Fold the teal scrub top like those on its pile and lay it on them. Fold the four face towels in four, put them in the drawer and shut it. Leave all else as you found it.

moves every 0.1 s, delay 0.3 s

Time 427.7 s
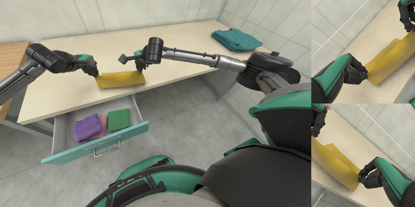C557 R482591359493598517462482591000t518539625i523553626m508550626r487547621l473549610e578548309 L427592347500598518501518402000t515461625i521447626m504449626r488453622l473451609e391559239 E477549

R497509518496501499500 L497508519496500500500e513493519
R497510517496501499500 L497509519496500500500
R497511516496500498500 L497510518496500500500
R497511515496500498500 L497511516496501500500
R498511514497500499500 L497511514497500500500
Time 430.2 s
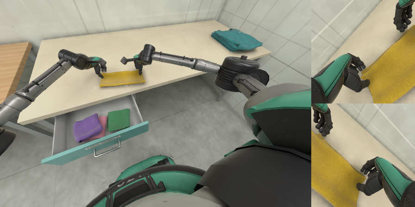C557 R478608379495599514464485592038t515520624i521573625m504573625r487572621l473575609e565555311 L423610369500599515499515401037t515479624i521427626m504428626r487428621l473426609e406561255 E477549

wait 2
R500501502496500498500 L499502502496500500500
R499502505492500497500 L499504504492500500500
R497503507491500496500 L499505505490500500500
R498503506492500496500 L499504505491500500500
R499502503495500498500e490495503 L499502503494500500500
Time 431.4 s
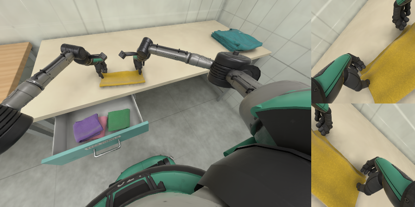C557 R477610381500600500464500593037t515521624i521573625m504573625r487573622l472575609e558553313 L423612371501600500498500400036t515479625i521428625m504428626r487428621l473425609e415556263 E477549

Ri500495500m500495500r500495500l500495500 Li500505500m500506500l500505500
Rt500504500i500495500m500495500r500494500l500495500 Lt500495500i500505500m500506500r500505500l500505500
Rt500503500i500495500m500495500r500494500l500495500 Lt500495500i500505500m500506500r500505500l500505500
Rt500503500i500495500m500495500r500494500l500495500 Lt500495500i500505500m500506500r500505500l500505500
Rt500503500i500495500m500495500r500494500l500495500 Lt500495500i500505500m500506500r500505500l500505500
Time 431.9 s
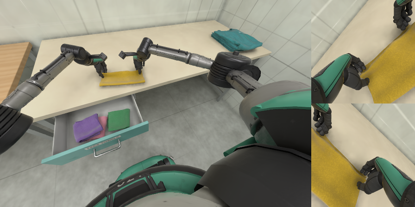C557 R477610381500600500464500593026t515526624i521567625m504567625r487567622l472569609e558553313 L423612371500600500498500400024t515473625i521434625m504435626r487433621l472431609e415556263 E477549

Rt500503500i500495500m500495500r500494500l500495500 Lt500495500i500505500m500506500r500505500l500505500
Rt500504500i500495500m500495500r500494500l500495500 Lt500495500i500505500m500506500r500505500l500505500
Rt500504500i500495500m500495500r500494500l500494500 Lt500495500i500506500m500506500r500505500l500505500
Rt500504500i500495500m500495500r500494500l500494500 Lt500494500i500506500m500507500r500505500l500505500
Rt500504500i500494500m500495500r500494500l500494500 Lt500493499i500506499m500507499r500505500l500505500
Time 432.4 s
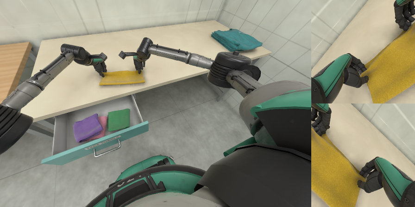C557 R477610381500600500464500593014t515530624i521559626m504559625r487557622l472561609e558553313 L423612371500600500498500400008t515466625i521441626m504445626r487441621l472439609e415556263 E477549

Rt500504500i500494500m500494500r500494499l500494500 Lt500492499i500507499r500505500l500505500
Rt500505500i500493499m500494500l500494500 Lt500496499i500507499r500505500l500505500
Rt500506500i500493498m500494499 Li500508498m501505498r500505500l500505500
Rt500504499i500496499m500497499 Lt500486496m501506497r500504500l501504500
Rt501517494i499489496m501494497 Lt502471490i498512495m501509496
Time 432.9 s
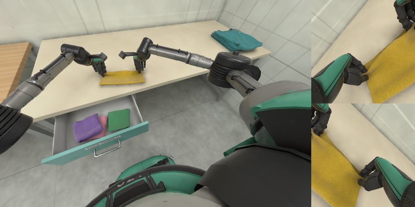C557 R477610381500600500464500593004t515533625i521552626m504552626r487548621l472551610e558553313 L423612371500600500498500400003t515466626i521446627m503449627r487449622l472447609e415556263 E477549

Rt503530488i498483493m501490495 Lt504460481i498518491m501512493
Rt504539481i497478489m501488493 Lt504458479i498520490m502513492
Lt505458479i499521490
Lt505460480m503512494
hold
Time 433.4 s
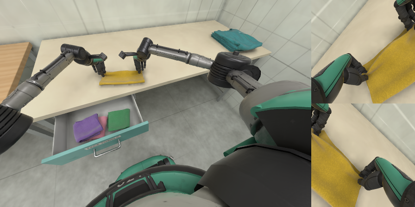C557 R477610381500600500464500593000t516535625i521550626m505549626r487547621l472549609e558553313 L423612371500600500499500400000t515463625i520447626m502451626r487453622l473451609e415556263 E477549

hold
hold
R500497499504500501500 L500497500504500500500
R500494498508500503500 L500495500509500500500
R501493498511500505500 L500493500513499500500
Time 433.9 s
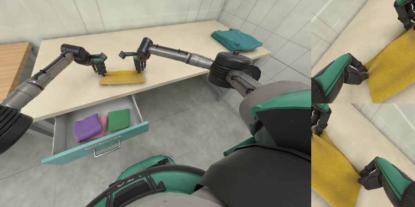C557 R477610381500600500464500593000t516536625i522550626m506550626r487547621l472549609e558553313 L423612371500600500498500400000t518462625i522446627m508450627r487453622l473451609e415556263 E477549

R501493498513500505500 L501492500514500500500
R501492498514500506500 L501492500515500500500
R500492497514500506500 L500491501516500499500e484510483
R500492498514500506500 L500491502516500499500
R500493498514500506500 L500493501515500499500
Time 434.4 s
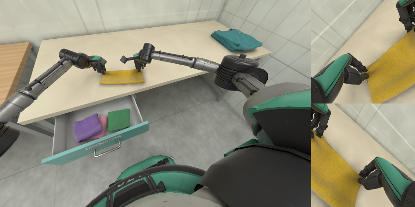C557 R477607381492597521465477591000t516536625i522551626m506550626r487547621l472549609e566555311 L423608372500597522499522403000t518462625i522446627m508450627r487453622l473451609e406562254 E477549

R500493498512500505500e509505495 L501493501513500500500
R500494498510500504500e506503497 L501494501511500500500
L500496500
L500499500502500500500
hold
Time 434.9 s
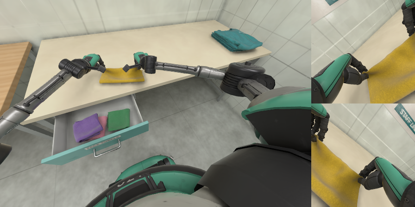C557 R477602381483589543468453583000t516537625i522551626m506550626r487547621l472549609e571558308 L423604374500588547499547412000t518461625i522445627m508450627r487453622l473451609e403567247 E477549

L500501500
hold
hold
hold
R501500498506500502500t502531486i497482492m499492495r500503501l499502500 L502500495506500500500t502466483i497520491m497511493r500498500l499498500
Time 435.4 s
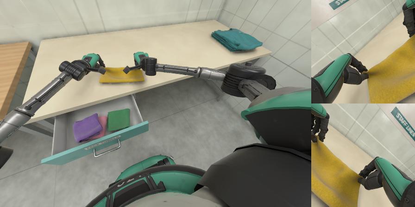C557 R477602381483588544468453582000t517537625i522551626m506550626r487547621l472549609e571558308 L423604374501588548499548412000t518461625i522445627m508450627r487453622l473451609e403568247 E477549

R501501496510500504500t500511495i499503500m498507499r499512502l497511502 L503500491510500500500t499485493i498506497m496500497r500492500l498489501
R501501496507500503500t499487500i500520500m499519500r498527501l499524501 L502500492508500500500t498509499i499489499m497483498r499482501l498482501
Rt499476500i499524500m500523500r499527500l501526500 L500499497t498518500i500484499m498483500r500481500l500479500
Rt499473501i499520499m501517500r501517499 Lt498521500i500484498m499486499l501487499
Rt499486500i499512499m500513499r502508499l502509499 Lt499512500m500490499r501491499l501492499
Rt500496500i499505499l501505499 Lt500503500i500497500m500495500l501496499
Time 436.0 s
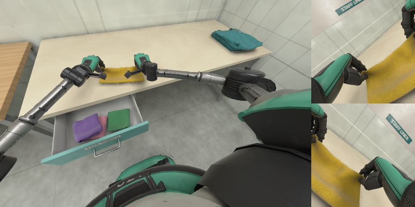C557 R477602380480583553470444577015t516533624i522563627m504563626r486567623l470567611e573561306 L424603371500582557499557418009t516464624i521439626m504440625r487440622l471437610e403574242 E477549

Rt500501500m500504500 Ll501498500
Rt500501500r500501500 Li500501500
Li500501500
Ri500499500
hold
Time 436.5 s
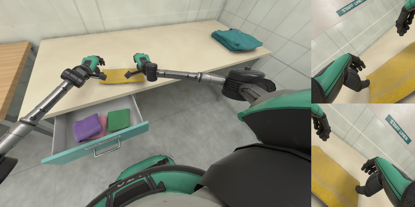C557 R477602380480583552470444577051t515514624i521579625m504580625r487580622l473582609e573561306 L424604371500582557499557418036t515479625i521427625m504427626r488428621l473425609e403574242 E477549

hold
R499496499499497499500 L495491495498502500500
R499492498498494499500 L489483490495504500500
R498489498497493498500 L486480487494505500500
R498489498496493498500 L485482485493505500500
R498489498496492498500 L484484482493505500500
R497491498496491497500 L483486480494505500500
R496493499496490497500 L481487477494506501500e479473484
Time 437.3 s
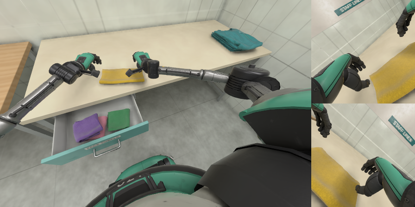C557 R476599380478585548463447576051t515514624i521579625m504580625r487580622l473582609e575557307 L419597367503586551494551414036t515479625i521428625m504427626r488428621l473425609e393564239 E477549

R496494499496489497500 L479487474494506501500e479473481
R495496498496489496500 L478486471494506500500
R495498498496488496500 L478488468494507500500
R493497498496487496500 L477488465494507501500
R493497499496487496500 L476489463494507501500
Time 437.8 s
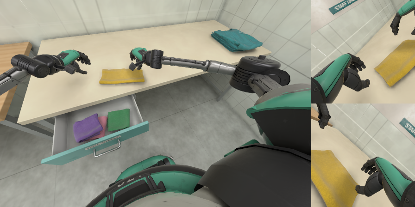C557 R474595378475590536444457571050t515514624i521579625m504580625r487580622l473582609e576550309 L408589353507591540484541410036t515479625i521428625m504427626r488428621l473425609e382551229 E477549

R492497498496487495500 L475489461494507501500
R492498498496487495500 L475491459494507501500
R492498498496486494500 L476493459495507501500
R491498498497486494500 L476494459495507501500
R491498499497486494500e483491505 L476496458495507501500
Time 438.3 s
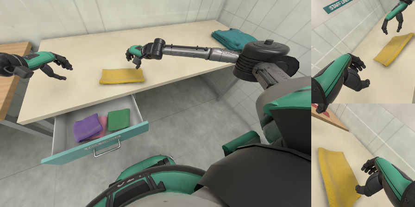C557 R470595377476594524427466559050t515514624i521579625m504580625r487580622l473582609e572540313 L396584335509595531474532409036t515479625i521428625m504427626r488428621l473425609e376544213 E477549

R490499498497486494500 L477498459495508502500
R489498497498486495500 L478499459495508502500
R489500496498486495500 L479500459496507501500
R490500497498486494500 L479500460496506501500
R490501497499487494500 L480500460496506501500
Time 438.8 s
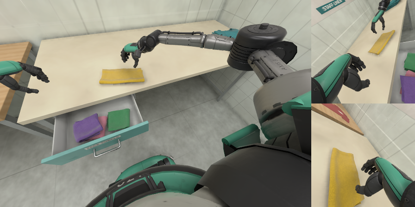C557 R465594376481597512411478539050t515514624i521579625m504580625r487580622l473582609e563537315 L383582312509597522461524411036t515479625i521428625m504427626r488428621l473425609e374540196 E477549

R490501498500488495500 L481500461496507501500
R490503498500488495500 L482500461497507501500
R490504498500488496500 L483500463497506502500
R490505497500489496500 L484500464497505502500
R490506498500490496500 L485500465497505501500
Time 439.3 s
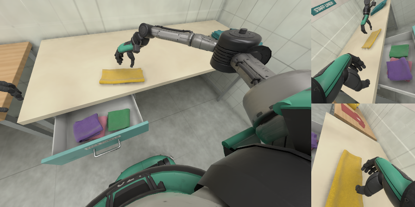C557 R460595374489599507402488516050t515514624i521579625m504580625r487580622l473582609e551540316 L373582290509598515450517415036t515479625i521428625m504427626r488428621l473425609e376534182 E477549

R491506498501491496500 L486500466498505501500
R491505499501491496500 L488500469498505501500
R492505499501491496500 L489500471498504500500
R492505498501492497500 L490500473498504500500
R493504498501494497500 L491500476499504501500
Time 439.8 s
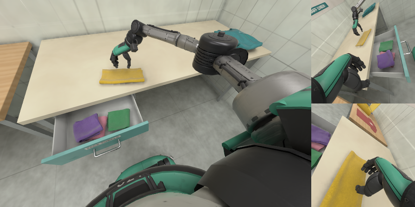C557 R455598373495600505400495496050t515514624i521579625m504580625r487580622l473582609e537542315 L365582271507599511442513420036t515479625i521428625m504427626r488428621l473425609e379527173 E477549

R496502499501496498500 L495500485e503501493
Le501504497
hold
hold
hold
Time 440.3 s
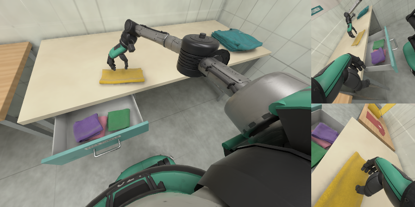C557 R452600372499600506401500484050t515514624i521579625m504580625r487580622l473582609e528542313 L360582260506599509437511423036t515479625i521428625m504427626r488428621l473425609e381526168 E477549

hold
R500504500
R501510500
R501515500
R501516500
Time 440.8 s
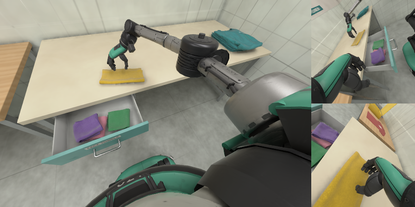C557 R452601372499600506401500485050t515514624i521579625m504580625r487580622l473582609e527543313 L360582260506599508437510423036t515479625i521428625m504427626r488428621l473425609e381526168 E477549

R500517500
R501516501
R500515500500499500500
R501512500
R500507500
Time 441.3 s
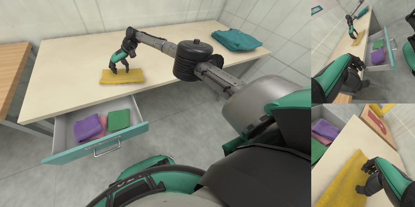C557 R452609372499600506401500485050t515514624i521579625m504580625r487580622l473582609e524547311 L361582260506599508437510423036t515479625i521428625m504427626r488428621l473425609e381526168 E477549

hold
Ri501501500
hold
Rt500503500i500498500m500497500r500497500l500498500
Rt500505500i500495500m500495500r500495500l500496500
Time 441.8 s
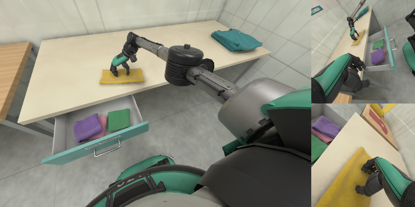C556 R452613373499600506401500484050t515514624i521579625m504579625r487580622l473582609e519548309 L360582260506599508437510423036t515479625i521428625m504427626r488428621l473425609e381526169 E477549

Rr500495500l500496500
Rt500505500i500495500m500495500r500495500l500496500
Rt500504500i500496500m500495500r500495500l500496500
Rt500504500i500496500m500495500r500494500l500496500
Rt500505500i500496500m500495500r500494500l500496500
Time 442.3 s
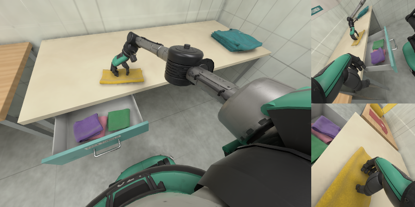C557 R452613373499600506401500484043t515517624i521574625m504575625r487574622l473577609e519548309 L360582260506599508437510423036t515479625i521428625m504427626r488428621l473425609e381526169 E477549

Rt500505500i500496500m500495500r500494500l500496500
Rt500505500i500496500m500495500r500494500l500496500
Rt500505500i500496500m500495500r500494500l500495500
Rt501506500i500496500m500495500r500494500l500495500
Rt501506500i500496500m500495500r500494500l500495500
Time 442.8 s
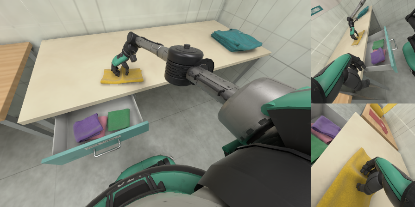C557 R452613373499600506401500484031t514522625i521568625m504567625r487564622l473570609e519547309 L360582260506599508437510423036t515479625i521428625m504427626r488428621l473425609e381526169 E477549

Rt501507500i500496501m500495500r500494500l500495500
Rt500507500i500496501m500495500r500494500l500495500
Rt500507500i500495500m500495500r500494500l500495500
Rt500508499i500493499m500494499r500494499l500495500
Rt501508499i500493499m500494499r500494499l500495500
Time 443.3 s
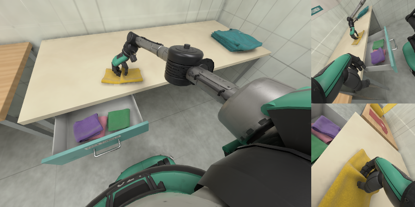C557 R452612373499600506401500484017t515529625i521562626m504560626r487554622l473562609e519547309 L360582260506599508437510423036t515479625i521428625m504427626r488428621l473425609e381526169 E477549

Rt501508499m500494500l500495500
Rt501503499i500495500m500495500l500495500
Ri500494500m500494500l500494500
Ri500493499m500493499l500494500
Ri500492498m500493499
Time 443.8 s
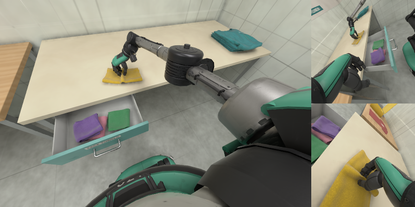C557 R452612373499600506401500484009t514531625i521557626m504554626r487548621l473555610e519547309 L360582260506599508437510423036t515479625i521428625m504427626r488428621l473425609e381526169 E477549

Rt502518495i500492497m500496497
Rt503532489i499486494m501493495
Rt505542482i498481491m501490494
Rt505539482
R501504499t505538482i498480491
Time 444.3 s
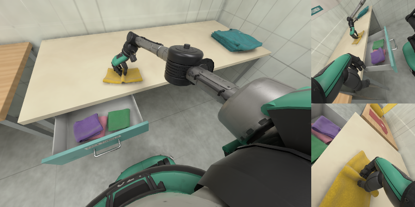C557 R452612373499600506401500484005t514531625i521552626m504551626r487548621l472549610e519547309 L360582260506599508437510423036t515479625i521428625m504427626r488428621l473425609e381526169 E477549

Rt505538482m501488494
Ri498479490
R501503500t506539482m501487494
R501497500
R502491499m500487493
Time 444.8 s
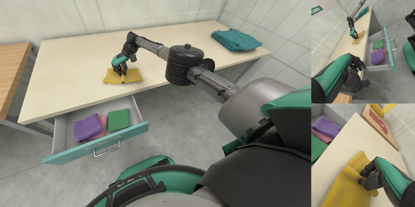C557 R452612373499600506401500484004t514533625i520552626m505552626r487548621l472549610e520547309 L360582260506599508437510423036t515479625i521428625m504427626r488428621l473425609e381526169 E477549

R502484499t505539481
R501479499i497479490
R500476499e512486506
R500475499
R501474499499500500500
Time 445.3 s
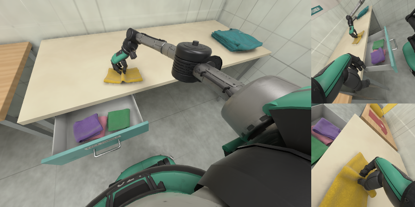C557 R452605372499600506401500484003t516534625i522552626m509552627r487548621l472549610e526545312 L360582260506599508437510423036t515479625i521428625m504427626r488428621l473425609e381526168 E477549

R502473498498500500500
R502474497
R502474498499500500500
R502476498498499500500
R501478498
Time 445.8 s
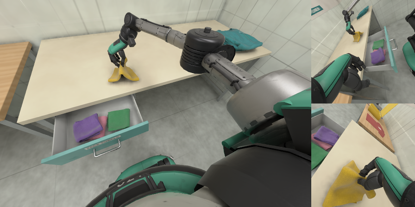C557 R453592371499600505401500484004t516534625i522552626m509552627r487548621l472549610e531538314 L361582260506599508437510423036t515479625i521428625m504427626r488428621l473425609e381526168 E477549

R501482498
R502484499499500499500
R502490499
hold
R500500500
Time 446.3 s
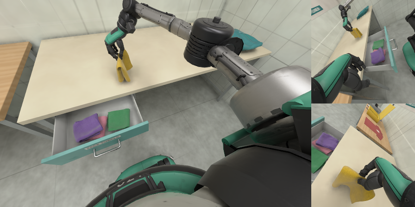C557 R454581370500600503401500483004t516534625i522552626m509552627r487548621l472549610e532533315 L361582260506599508437510423036t515479625i521428625m504427626r488428621l473425609e381526168 E477549

hold
hold
hold
hold
hold
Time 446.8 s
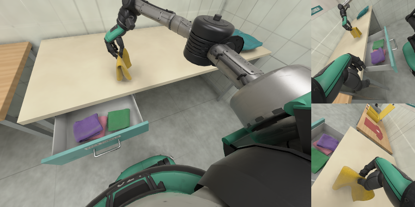C557 R454580370500600502401500483004t516534625i522552626m509552627r487548621l472549610e532533315 L361582260506599508437510423036t515479625i521428625m504427626r488428621l473425609e381526168 E477549

hold
hold
hold
hold
hold
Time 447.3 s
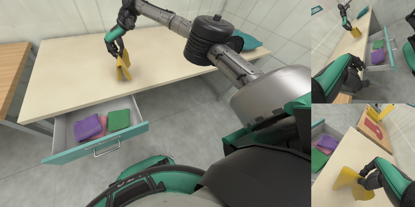C557 R454580370500600502401500483004t516534625i522552626m509552627r487548621l472549610e532533315 L361582260506599508437510423036t515479625i521428625m504427626r488428621l473425609e381526168 E477549

hold
hold
hold
hold
hold
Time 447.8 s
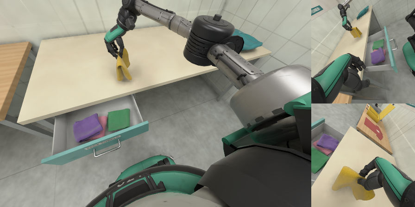C557 R454580370500600502401500483004t516534625i522552626m509552627r487548621l472549610e532533315 L361582260506599508437510423036t515479625i521428625m504427626r488428621l473425609e381526168 E477549

hold
hold
hold
hold
hold
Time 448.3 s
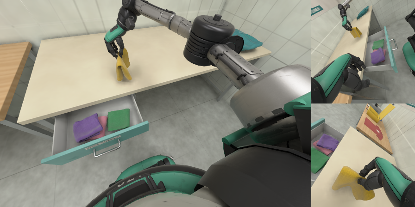C557 R454580370500600502401500483004t516534625i522552626m509552627r487548621l472549610e532533315 L361582260506599508437510423036t515479625i521428625m504427626r488428621l473425609e381526168 E477549

hold
hold
hold
hold
hold
hold
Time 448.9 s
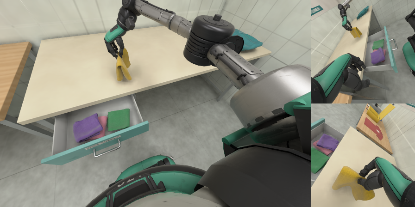C557 R454580370500600502401500483004t516534625i522552626m509552627r487548621l472549610e532533315 L361582260506599508437510423036t515479625i521428625m504427626r488428621l473425609e381526168 E477549

hold
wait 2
R502499499
R510498495499499500500
R519497491498499500500e528496506
R525497487498498499500
